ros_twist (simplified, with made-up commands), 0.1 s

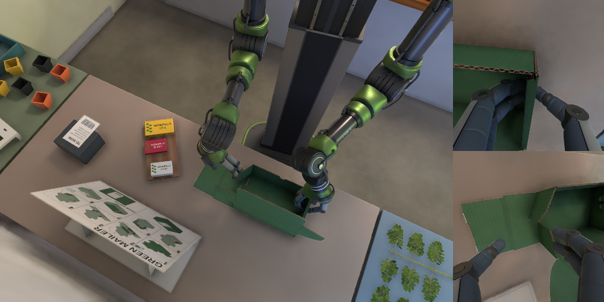R 436 -195 968, 7 37 -93, 17 91 37, 69, tips 0 -44 145, 12 43 146, -12 42 146. L 461 96 908, 19 -6 -98, 17 98 -3, 8, tips 0 14 145, 12 -12 147, -12 -11 147. Base. Camera 820 -75 1936, -42 -13 -90, -30 95 1

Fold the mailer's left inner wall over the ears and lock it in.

right_twist: {linear: {x: 0.045, y: -0.009, z: -0.155}, angular: {x: -0.21, y: 0.01, z: 0.24}}
right_gripper: {position: 0.070}
right_thumb: {thumb_x: 0.000, thumb_y: 0.000, thumb_z: 0.000}
right_index: {index_x: 0.000, index_y: 0.000, index_z: 0.000}
right_middle: {middle_x: 0.000, middle_y: 0.000, middle_z: 0.000}
left_twist: {linear: {x: 0.006, y: 0.017, z: -0.024}, angular: {x: 0.00, y: 0.01, z: 0.17}}
left_gripper: {position: 0.006}
left_thumb: {thumb_x: 0.000, thumb_y: 0.024, thumb_z: 0.002}
left_index: {index_x: 0.000, index_y: 0.014, index_z: 0.000}
left_middle: {middle_x: 0.000, middle_y: 0.000, middle_z: 0.000}
cmd_vel: {linear: {x: 0.000, y: 0.000}, angular: {z: 0.00}}
